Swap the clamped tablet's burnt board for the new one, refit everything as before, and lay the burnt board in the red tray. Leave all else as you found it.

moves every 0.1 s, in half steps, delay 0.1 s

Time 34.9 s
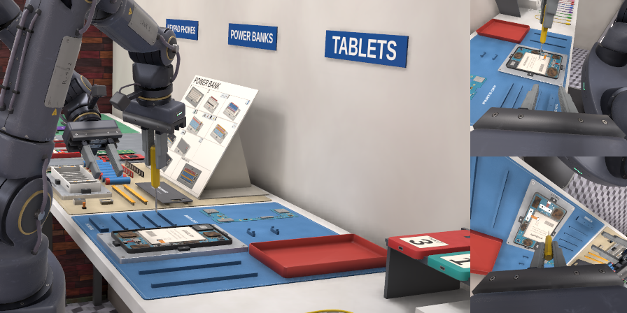C511 R466574613502599516422492562015e446490531 L442586643545563437419500442040e371493649

R464502483471544509500
R470522488477536506500
R479538491484526504500
R488538492492514503500
R494528496
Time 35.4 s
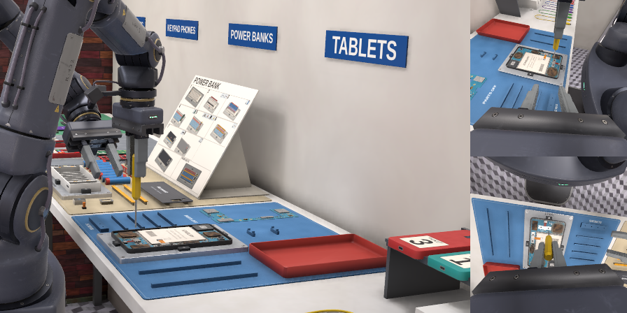C511 R460582610500600500440500580015e445491540 L442586643545563437418500442040e371493649

R497516497
R499504498500500500500
hold
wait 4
L500498496
hold
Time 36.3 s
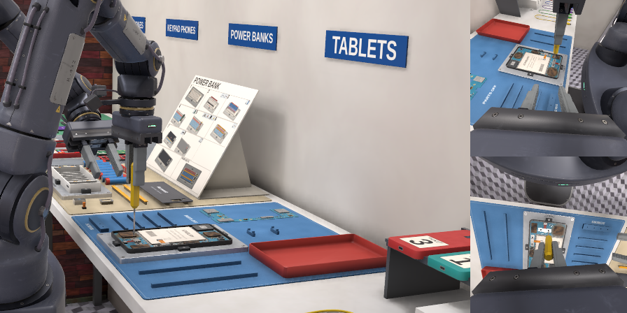C511 R460583610500600500440500580015e445491541 L443586643545563437418500442040e371493649

hold
hold
R499500498500516500500
R499500498501532497500
R499502498501538497500
